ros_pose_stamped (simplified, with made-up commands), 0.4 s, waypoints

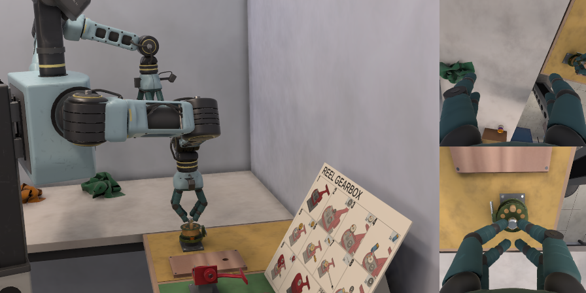R 415 86 87, 0 0 -100, -97 24 0, 14, tips 19 -15 131, 19 15 131, -19 11 129, -19 -11 129. L 426 410 330, 0 0 -100, 0 -100 0, 112, tips 19 66 131, 19 -66 131, -19 -66 131, -19 66 131. Base. Camera -215 -1522 679, 40 89 -22, 91 -42 -3
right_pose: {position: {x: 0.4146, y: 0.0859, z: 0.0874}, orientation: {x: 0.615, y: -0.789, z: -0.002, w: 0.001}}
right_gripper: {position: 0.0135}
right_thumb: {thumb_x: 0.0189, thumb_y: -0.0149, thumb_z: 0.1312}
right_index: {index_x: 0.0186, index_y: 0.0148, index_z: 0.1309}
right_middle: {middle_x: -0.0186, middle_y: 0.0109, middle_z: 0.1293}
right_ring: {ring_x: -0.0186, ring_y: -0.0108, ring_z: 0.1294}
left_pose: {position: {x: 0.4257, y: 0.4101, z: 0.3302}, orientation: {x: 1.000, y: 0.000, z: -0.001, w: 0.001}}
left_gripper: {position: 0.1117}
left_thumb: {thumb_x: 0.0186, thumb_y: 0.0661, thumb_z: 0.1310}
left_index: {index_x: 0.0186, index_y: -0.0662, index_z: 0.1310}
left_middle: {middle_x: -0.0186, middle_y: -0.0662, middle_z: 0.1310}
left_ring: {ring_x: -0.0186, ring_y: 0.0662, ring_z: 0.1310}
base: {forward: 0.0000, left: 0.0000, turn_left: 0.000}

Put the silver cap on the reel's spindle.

right_pose: {position: {x: 0.4139, y: 0.0846, z: 0.0818}, orientation: {x: 0.615, y: -0.788, z: -0.002, w: 0.000}}
right_gripper: {position: 0.0000}
right_thumb: {thumb_x: 0.0189, thumb_y: -0.0122, thumb_z: 0.1304}
right_index: {index_x: 0.0186, index_y: 0.0095, index_z: 0.1291}
right_middle: {middle_x: -0.0186, middle_y: 0.0113, middle_z: 0.1291}
right_ring: {ring_x: -0.0186, ring_y: -0.0112, ring_z: 0.1292}
left_pose: {position: {x: 0.4257, y: 0.4101, z: 0.3302}, orientation: {x: 1.000, y: 0.000, z: 0.000, w: 0.000}}
base: {forward: -0.0001, left: -0.0002, turn_left: 0.000}
